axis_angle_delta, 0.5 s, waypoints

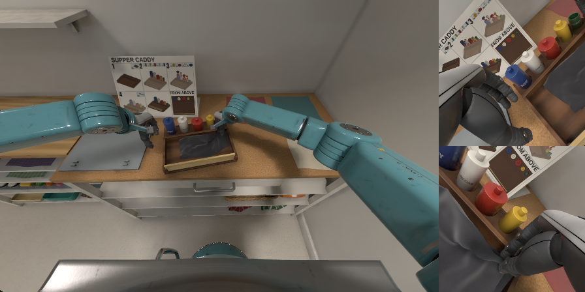R 605 -5 875, -1 0 -100, 94 34 -1, 0, tips 13 38 126, 21 53 126, 1 52 127. L 481 236 968, 0 0 -100, -100 -7 0, 45, tips 15 -17 125, 21 -77 125, 4 -76 126. Base. Head 0 52. Camera 143 0 1357, 62 0 -79, 0 -100 0

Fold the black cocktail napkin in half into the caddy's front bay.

right position: 0.2 -0.7 0.2; rotation: 0.09 -0.99 -0.05 0.4; thumb: 0.5 3.4 -1.4; index: -0.2 -1.9 -0.9; middle: 0.4 -1.2 -0.7
left position: 0.0 0.0 0.0; thumb: 0.0 0.0 0.0; index: 0.0 0.0 0.0; middle: 0.0 0.0 0.0
base: 0.0 0.0 0.0
head: -0.1 0.0
